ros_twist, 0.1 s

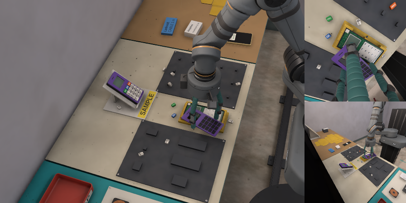R 435 -26 839, 2 0 -100, -30 -96 0, 83. Camera 265 735 1830, 27 -59 -76, -94 -34 -7

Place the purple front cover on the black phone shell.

twist: {linear: {x: 0.044, y: -0.150, z: -0.012}, angular: {x: 0.01, y: 0.05, z: 0.79}}
gripper: {position: 0.078}
